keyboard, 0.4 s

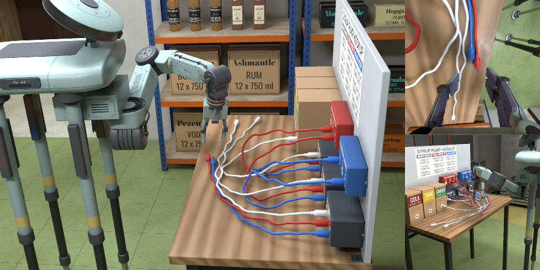R -3 789 1670, -9 97 21, -99 -10 3, 56. Base. Camera 889, -2 42 91, 100 5 0

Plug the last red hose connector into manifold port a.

> a15 f24 s3 q4
